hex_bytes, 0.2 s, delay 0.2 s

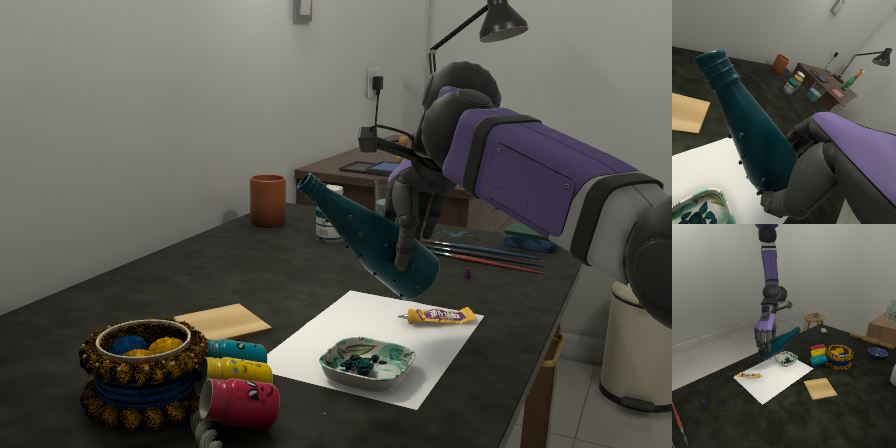R 83 266 867, -12 99 4, -6 -5 100, 61, tips 14 9 123, 22 86 123, 4 85 123, -12 79 119, -28 80 107. Base. Camera 399, 1 27 96, 100 -3 0

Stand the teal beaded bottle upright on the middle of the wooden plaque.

8357F47E38048E7828826800800800800800800800800800800800800800800800800800800
